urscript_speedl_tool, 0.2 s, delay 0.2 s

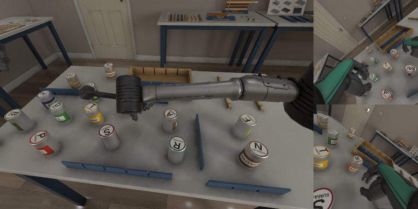R -77 358 323, -8 99 7, 10 -6 99, 17, tips 15 31 124, 24 63 125, 6 62 125, -10 40 66, -21 39 59. L -339 136 250, 0 100 0, -12 0 -99, 17, tips 15 -31 124, 23 -63 125, 6 -63 125, -10 -41 66, -21 -39 59. Base. Head 7 34. Camera 1256, -1 70 72, 100 2 0

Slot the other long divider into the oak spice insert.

speedl(in_tool([0.047, -0.237, -0.010, 0.03, -0.14, -0.02]), a=5) # right
rq_move(210) # right
set_thumb([0.000, 0.000, 0.000]) # right
set_index([0.000, 0.000, 0.000]) # right
set_middle([0.000, 0.000, 0.000]) # right
set_ring([0.000, 0.000, 0.000]) # right
set_little([0.000, 0.000, 0.000]) # right
speedl(in_tool([0.000, 0.000, 0.000, 0.00, 0.00, 0.00]), a=5) # left
rq_move(209) # left
set_thumb([0.000, 0.000, 0.000]) # left
set_index([0.000, 0.000, 0.000]) # left
set_middle([0.000, 0.000, 0.000]) # left
set_ring([0.000, 0.000, 0.000]) # left
set_little([0.000, 0.000, 0.000]) # left
set_base([0.000, 0.000, 0.00])
set_head([0.00, 0.00])
